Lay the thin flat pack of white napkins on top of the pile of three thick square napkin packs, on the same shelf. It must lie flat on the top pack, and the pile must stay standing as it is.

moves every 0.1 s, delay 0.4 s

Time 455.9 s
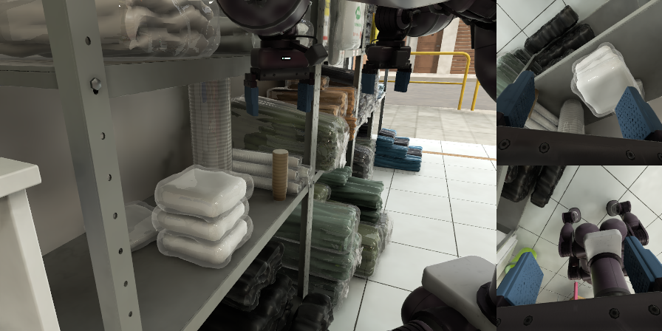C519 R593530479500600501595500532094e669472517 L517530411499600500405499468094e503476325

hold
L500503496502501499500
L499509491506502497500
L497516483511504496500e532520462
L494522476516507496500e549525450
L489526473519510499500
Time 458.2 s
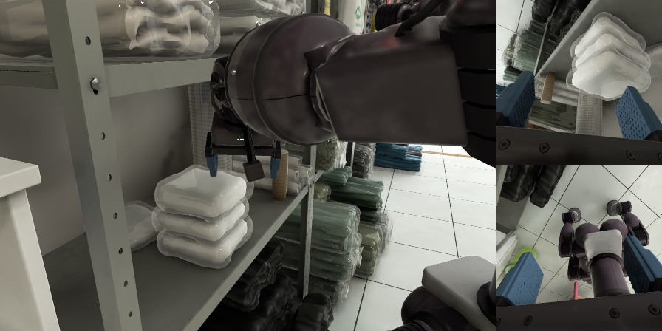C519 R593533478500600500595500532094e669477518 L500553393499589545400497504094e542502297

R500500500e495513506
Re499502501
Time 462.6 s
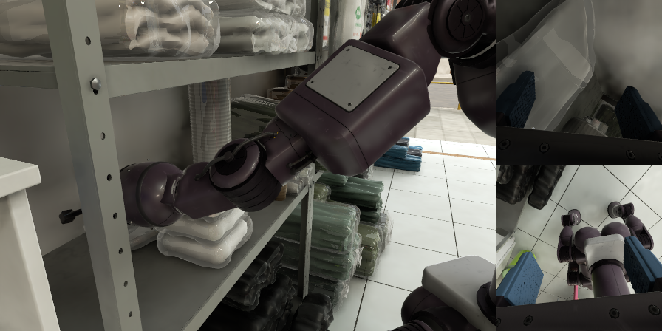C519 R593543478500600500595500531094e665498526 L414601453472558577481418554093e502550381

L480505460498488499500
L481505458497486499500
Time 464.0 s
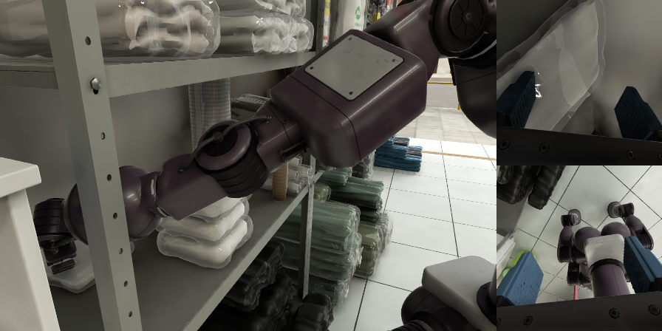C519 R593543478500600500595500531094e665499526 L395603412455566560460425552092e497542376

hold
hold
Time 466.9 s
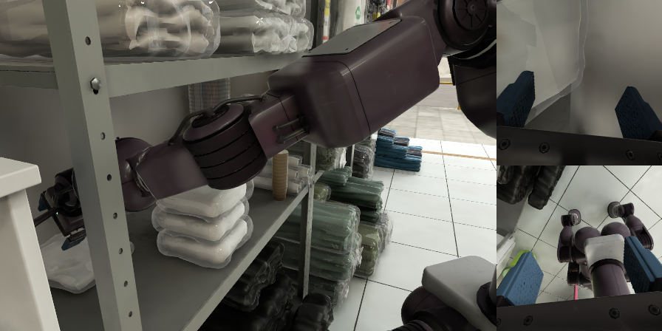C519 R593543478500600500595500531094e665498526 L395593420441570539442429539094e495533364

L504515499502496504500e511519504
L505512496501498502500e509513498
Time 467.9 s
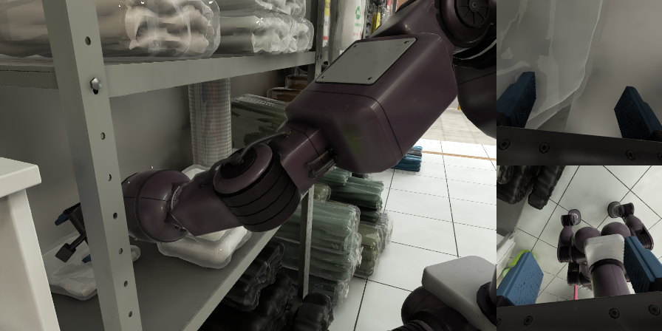C519 R593543478500600500595500531094e665499526 L405602418426560531445420523092e506546358

L541502479
L542503480500501500500e537505472
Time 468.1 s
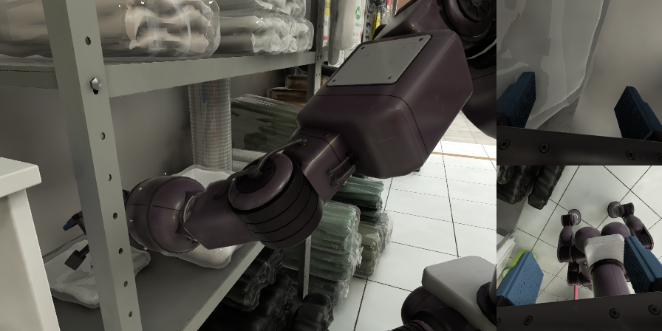C519 R593543478500600500595500531094e665499526 L413602412426560532445420523092e511547349

L542503481e538505475
L541503482e537503477
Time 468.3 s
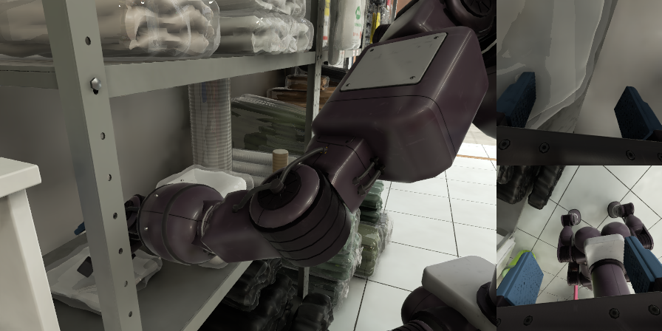C519 R593543478500600500595500531094e665499526 L421602408426559533446419524092e518548342

L542503482e539503479
L542502482e541502480
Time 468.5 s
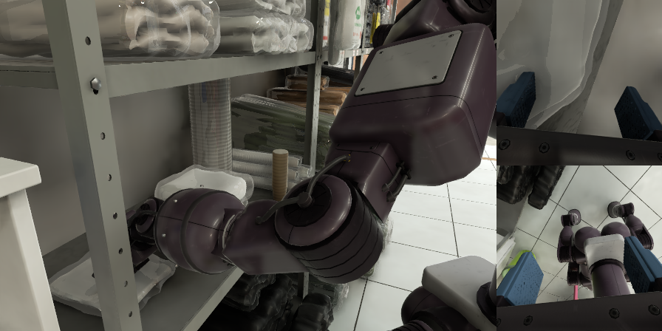C519 R593543478500600500595500531094e665499526 L430602404426559533446419524092e525549335

L540502481e539500482
L537503482
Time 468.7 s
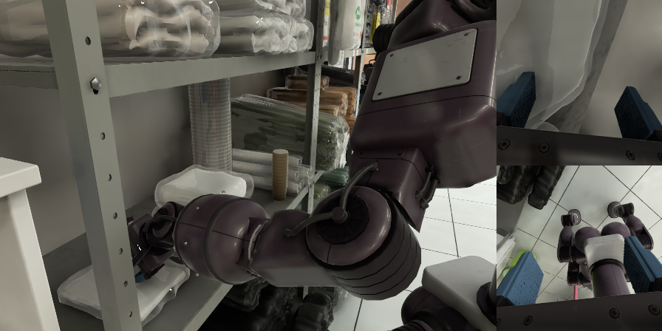C519 R593543478500600500595500531094e665499526 L438602400426559534447419524092e533550330

L530503485
L523502489500501500500
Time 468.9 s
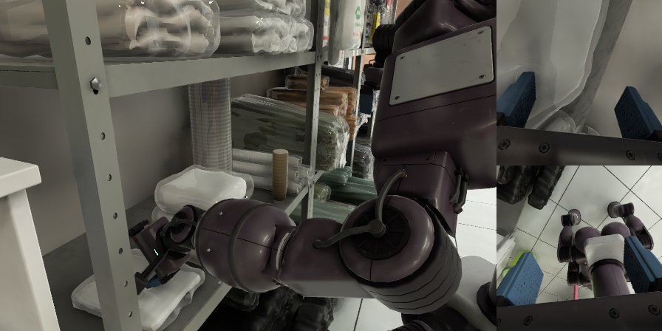C519 R593543479500600500595500531094e665499526 L447602397426559534447419524092e541551325

L513502493
hold
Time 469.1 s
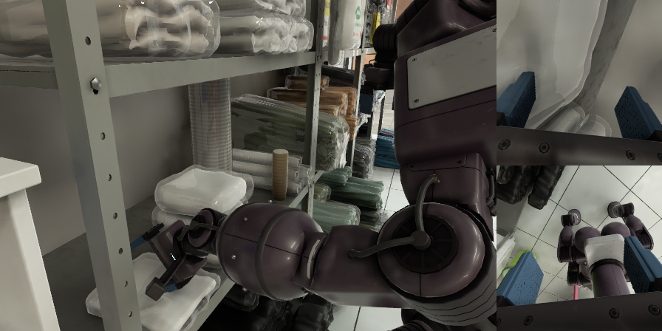C519 R593543478500600500595500531094e665499526 L455602393426559534447419524093e549551322

hold
hold
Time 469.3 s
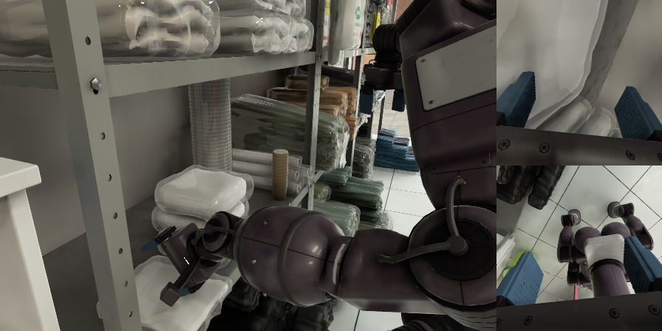C519 R593543478500600500595500531094e665499526 L461602390426559534447419524093e555550319

hold
hold
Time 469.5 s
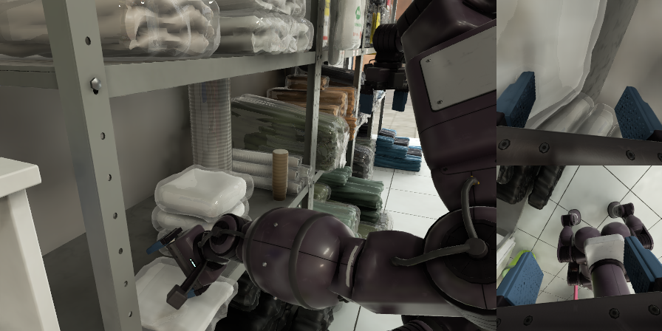C519 R593543478500600500595500531094e665499526 L463602389426558535447419525093e559550317

hold
hold
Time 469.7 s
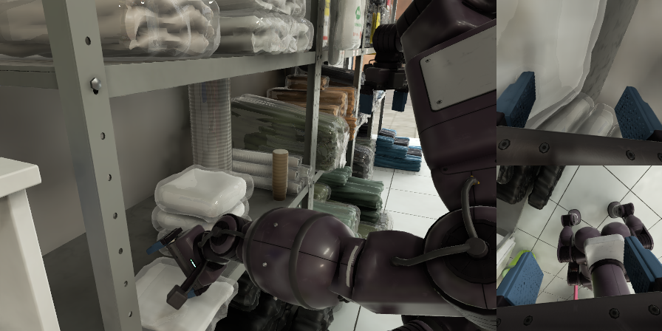C519 R593543478500600500595500531094e665499526 L463602389426558535447419525093e559550317

L501503498
L504503497
L507501496
L507492496
L506483496
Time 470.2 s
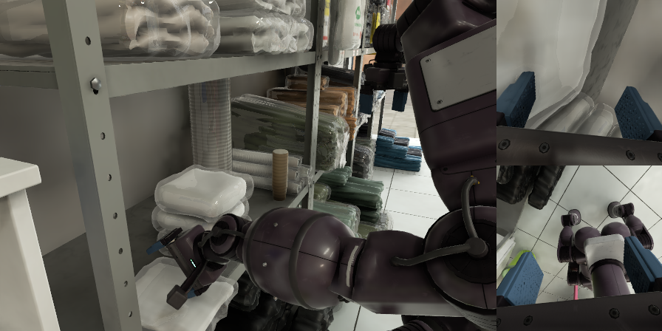C519 R593543478500600500595500531094e665499526 L463602389426558535447419525093e559550317

L511482493501501502500
L520487489502502505493
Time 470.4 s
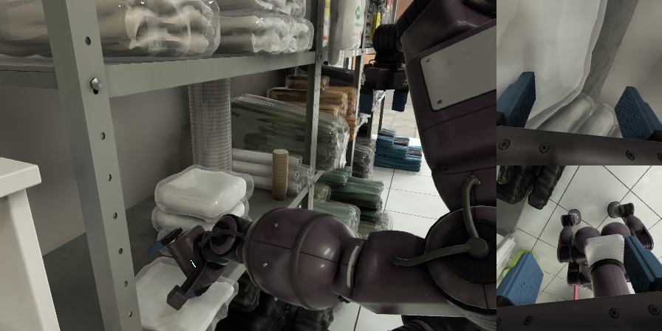C519 R593543478500600500595500531094e665499526 L463602389426558535447419525093e559550317

L530493483504503508500
L537497479505505510488
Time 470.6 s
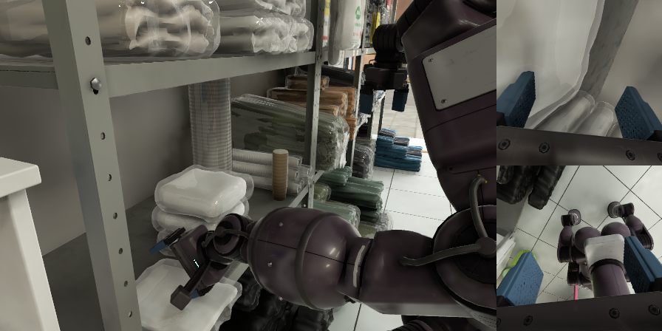C519 R593543478500600500595500531094e665499526 L465601388427558535447419525094e560549316

L541499476506506512500
L540500478506505512500
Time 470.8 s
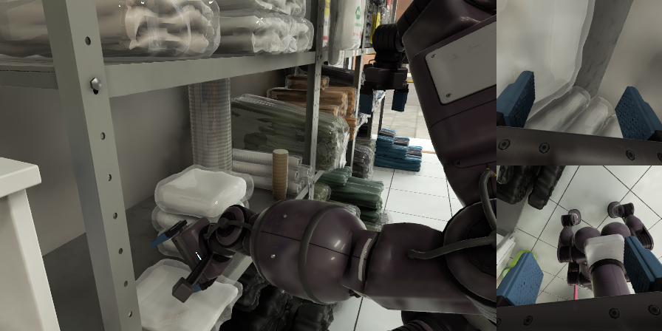C519 R593543478500600500595500531094e665499526 L466597387426557535448418525094e562546314

L526501486504503507500
hold
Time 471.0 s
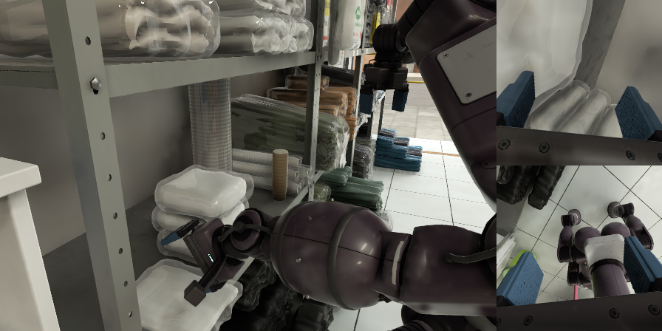C519 R593543478500600500595500531094e665499526 L473595384424552538453415523094e572545312

Le501502502
hold
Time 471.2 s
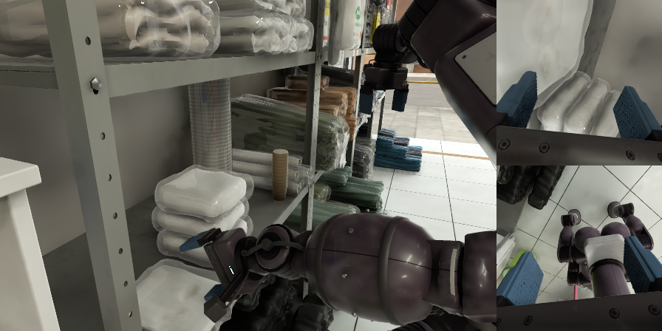C519 R593543478500600500595500531094e665499526 L481595378422544544461410522082e585544311

hold
L500500500500500501495e502503503
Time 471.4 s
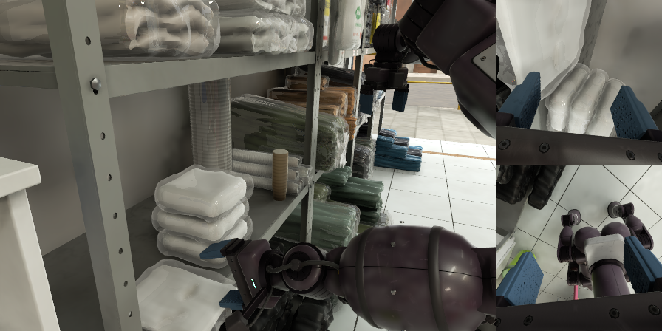C519 R593543478500600500595500531094e665499526 L488595375420538547467407519082e594544313

Re500500499 L508511495503502505500e508503504
L518524490507504510490e511503505
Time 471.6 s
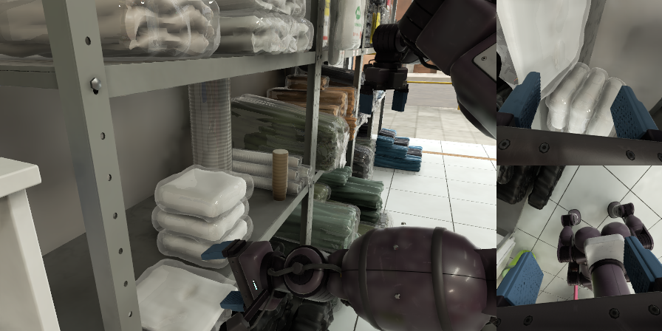C519 R593543478500600500595500532094e665499527 L488595375421538548468407519082e595544313

L516535489508504513500
L509541495507505512497
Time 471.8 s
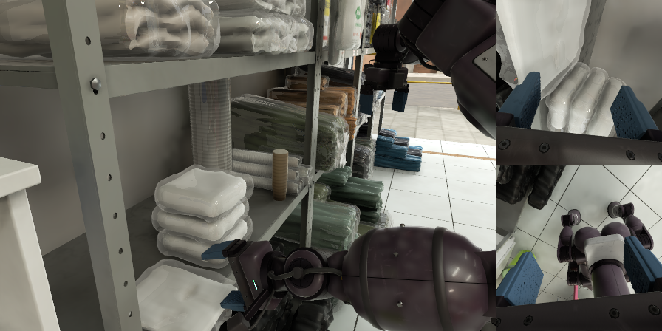C519 R593543479500600500595500531094e665499527 L488595375421538548467407519082e595544313

L504536499506504509500
L502525499504503506500
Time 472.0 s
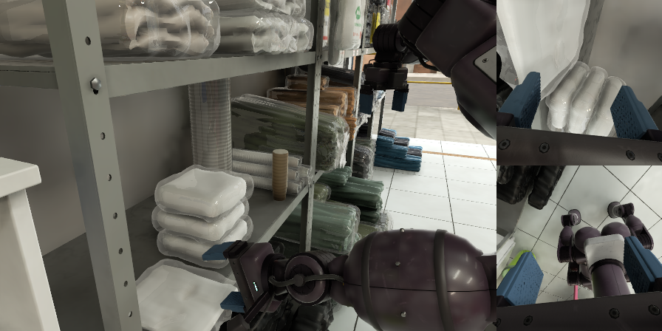C519 R593543478500600500595500531094e665499527 L489597374420535550470406518082e596545314

L501514500502501503500
hold
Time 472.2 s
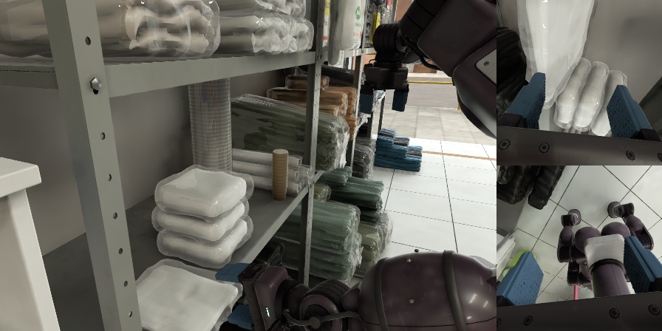C519 R593543478499600500595500531094e665499526 L493604371419524554480403513072e598547316

hold
hold
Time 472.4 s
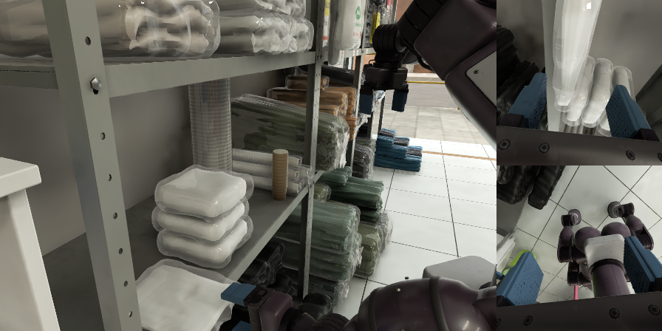C519 R593543479500600500595500531094e665499526 L494612371419515557487401509070e595551319

L490500505500500500496
L480501511500500500490
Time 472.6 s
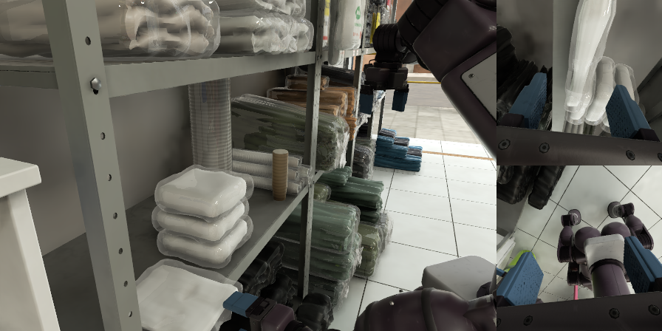C519 R593543478500600500595500531094e665499526 L494615371420512559490401507070e593553320

L474501516
L475501515500500500478
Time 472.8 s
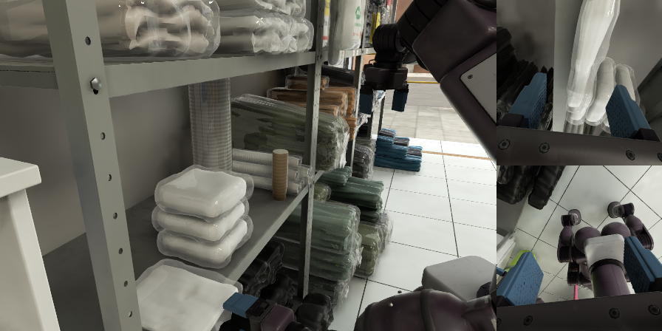C519 R593543478500600500595500531094e665499526 L494615371420512558490401507070e593554320

L479500514
L484500511
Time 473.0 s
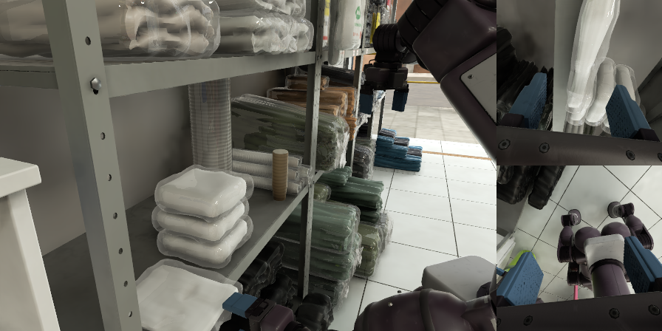C519 R593543478500600500595500531094e665499526 L493615372420512558490401507070e592554321

L491500506
hold
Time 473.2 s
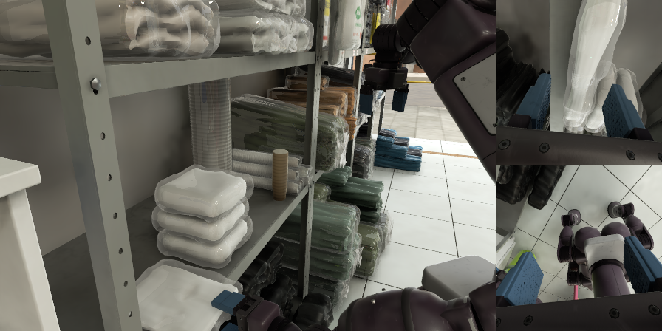C519 R593543478500600500595500531094e665499526 L487616375420512558490401507060e588557322

hold
L501500500500500500472
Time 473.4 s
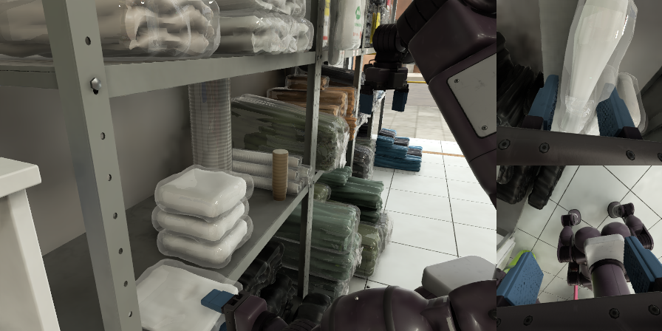C519 R593543478500600500595500531094e665499526 L482616378420512558491401507046e585559324

L500500500
hold
